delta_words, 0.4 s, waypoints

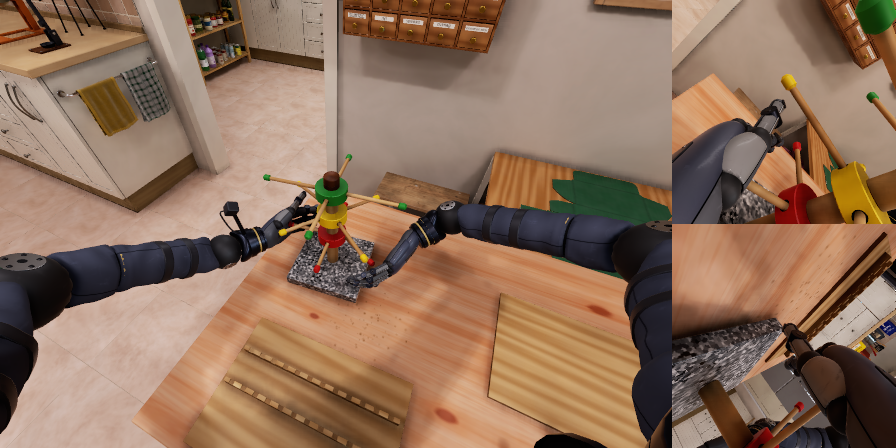R 49 538 406, -96 13 26, -17 48 -86, 0, tips 56 104 75, 21 106 124, 4 107 126, -13 107 121, -32 103 103. L -41 508 479, 100 3 -5, -4 -18 -98, 0, tips 56 -104 75, 21 -105 125, 4 -106 126, -12 -107 122, -32 -102 104. Base. Head -10 47. Camera 640, 0 73 68, 100 0 0

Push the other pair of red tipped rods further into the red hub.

R ccw 1t500500500i500500500m500500500l500501499 L right 9 near 3 cw 1t500500500i500499499m500500500r500500500l500498500 B500500500 E503501
